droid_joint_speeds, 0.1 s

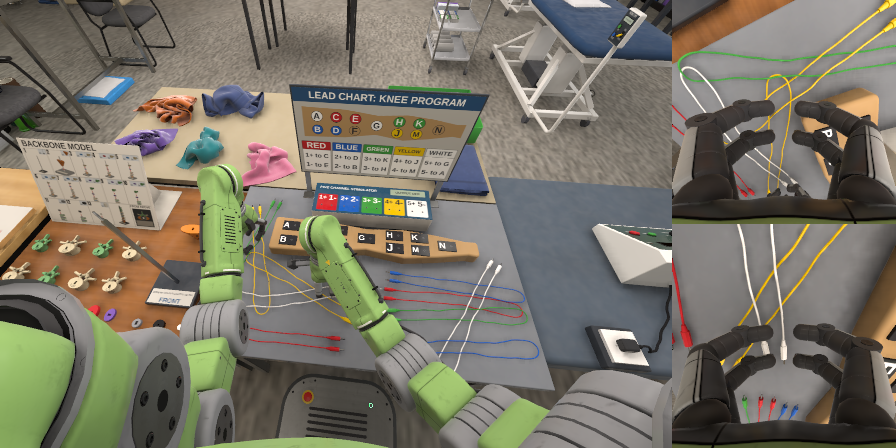R joints -39 4 26 78 127 139 154, 412 76 805, 0 0 -100, 97 22 -1, 19, tips 18 -18 131, 18 17 130, -18 17 130, -18 -18 131. L joints 15 -10 60 59 127 139 -90, 491 311 855, 0 0 -100, 93 -38 0, 19, tips 18 18 130, 18 -17 130, -18 -17 130, -18 17 130. Torso joints 706. Base. Camera 104 9 1542, 57 6 -82, 11 -99 0

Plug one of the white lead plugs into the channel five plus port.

[-0.02, 0.04, -0.27, -0.01, 0.30, -0.43, 0.32, 0.85, 0.000, 0.000, 0.000, 0.000, 0.000, 0.000, 0.000, 0.000, 0.000, 0.000, 0.000, 0.000, 0.00, -0.01, 0.00, 0.00, 0.00, 0.00, 0.00, 0.85, 0.000, 0.000, 0.000, 0.000, 0.000, 0.000, 0.000, 0.000, 0.000, 0.000, 0.000, 0.000, 0.000, 0.000, 0.000, 0.00]
